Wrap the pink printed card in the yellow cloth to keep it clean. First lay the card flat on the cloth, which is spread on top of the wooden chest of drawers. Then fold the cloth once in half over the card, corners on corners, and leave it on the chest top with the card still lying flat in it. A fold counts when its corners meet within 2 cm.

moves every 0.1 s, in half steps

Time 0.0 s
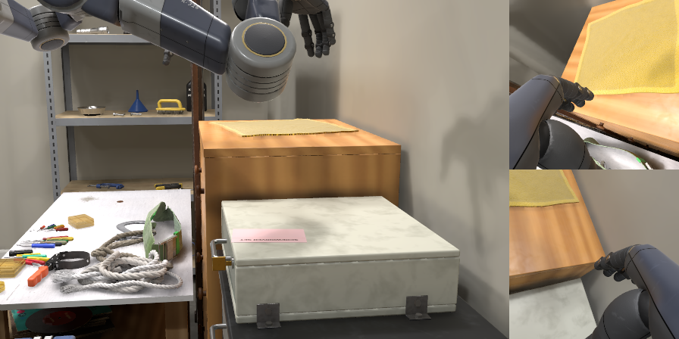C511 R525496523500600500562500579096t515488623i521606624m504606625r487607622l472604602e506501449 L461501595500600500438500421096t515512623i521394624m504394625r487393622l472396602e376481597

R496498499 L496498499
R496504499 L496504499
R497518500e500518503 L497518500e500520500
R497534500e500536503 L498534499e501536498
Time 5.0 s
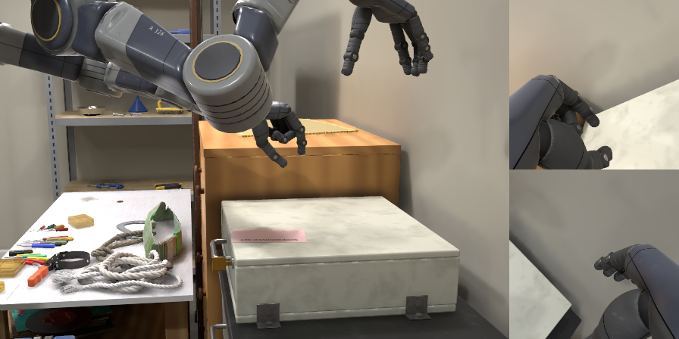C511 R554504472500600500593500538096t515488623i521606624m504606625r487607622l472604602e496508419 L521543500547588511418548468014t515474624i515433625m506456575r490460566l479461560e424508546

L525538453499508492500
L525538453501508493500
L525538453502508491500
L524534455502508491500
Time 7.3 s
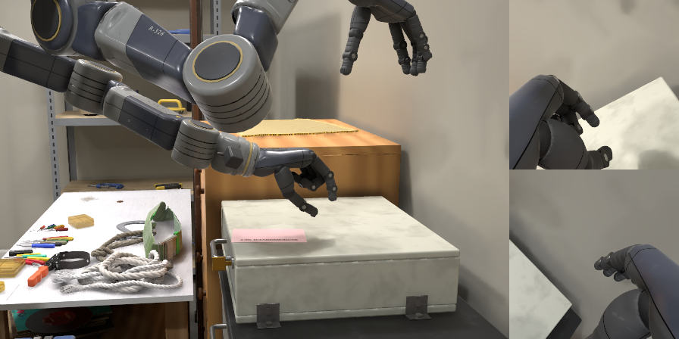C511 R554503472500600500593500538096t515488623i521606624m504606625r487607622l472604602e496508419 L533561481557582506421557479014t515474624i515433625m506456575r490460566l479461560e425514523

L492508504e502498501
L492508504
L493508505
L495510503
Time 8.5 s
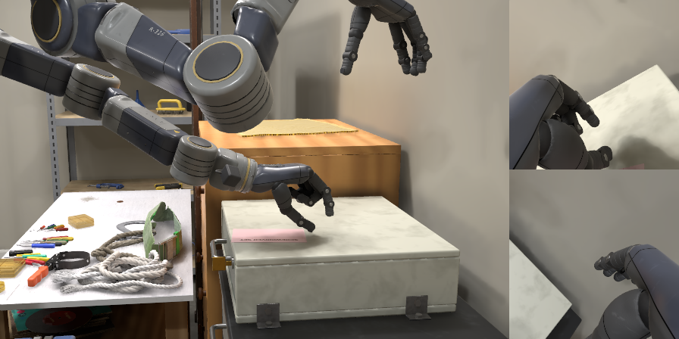C511 R554503472500600500593500538096t515488623i521606624m504606625r487607622l472604602e496508419 L532568482557582506421557478014t515474624i515433625m506456575r490460566l479461560e424516522

L497508500
hold
hold
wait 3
L493494499
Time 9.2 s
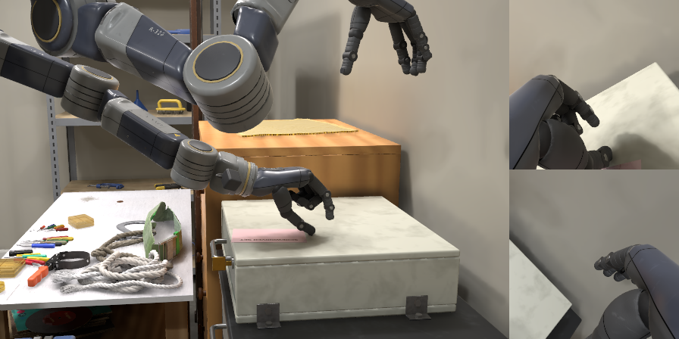C511 R554503472500600500593500538096t515488623i521606624m504606625r487607622l472604602e496508419 L532569482557582506421557479014t515474624i515433625m506456575r490460566l479461560e424516521

hold
hold
hold
hold
L499502502
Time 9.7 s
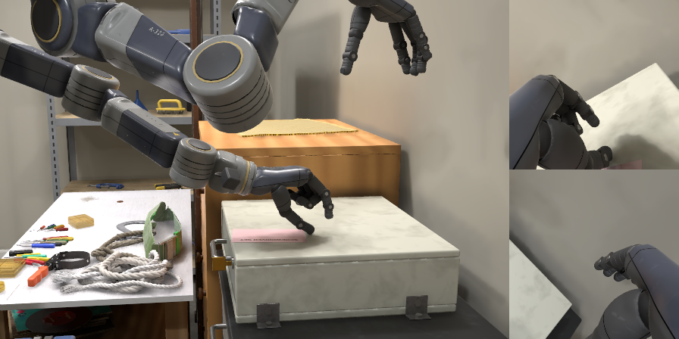C511 R554503472500600500593500538096t515488623i521606624m504606625r487607622l472604602e496508419 L532569482557582506421557479014t515474624i515433625m506456575r490460566l479461560e424516522

L500504503
L500506503498500499500
L502506504
L502508504
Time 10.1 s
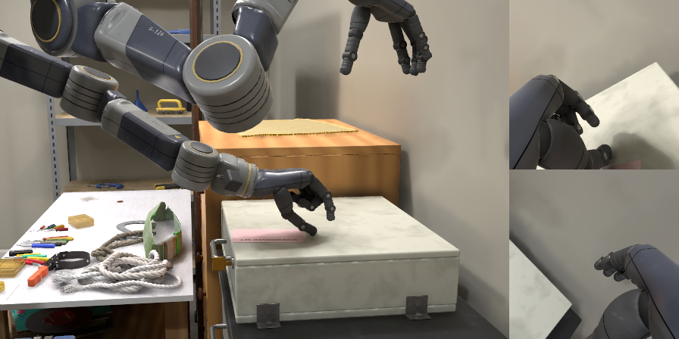C511 R553503472500600500593500538096t515488623i521606624m504606625r487607622l472604602e496508419 L533570483558582505421557478012t516472624i515433625m506456575r490460566l479461560e423517520

L503510505
L497498500t499504501
L493496499t498506502
Lt498507501
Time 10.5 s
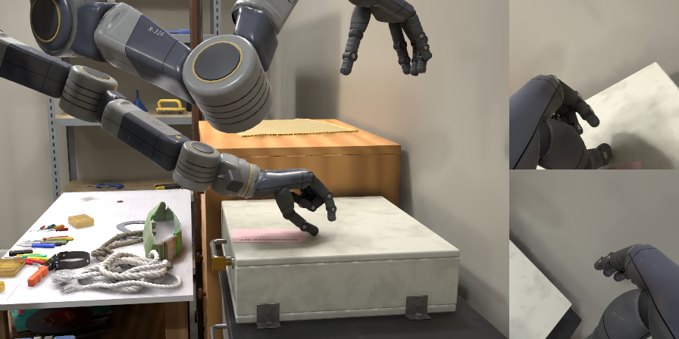C511 R554504472500600500593500537096t515488623i521606624m504606625r487607622l472604602e496508419 L533570482557582505421557478011t516471624i515433625m506456575r490460566l479461560e423517520

hold
Lt498506501
Lt498506501
L494502501t498507501
L494506501
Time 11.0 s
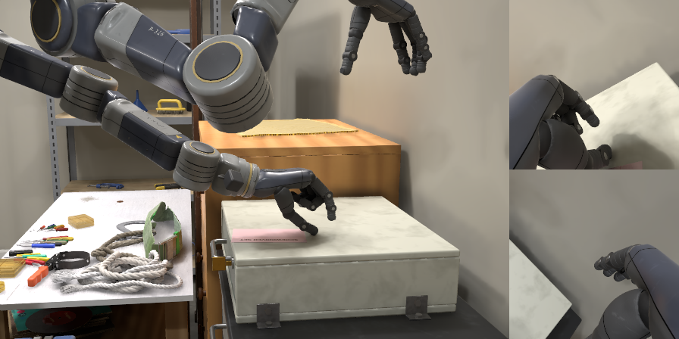C511 R554503472500600500593500538096t515488623i521606624m504606625r487607622l472604602e496508419 L533570483558582505421557478012t515472624i515433625m506456575r490460566l479461560e423517520

L494510501
L493512502t498508501
L492514504t498509502
L485512506t498511502
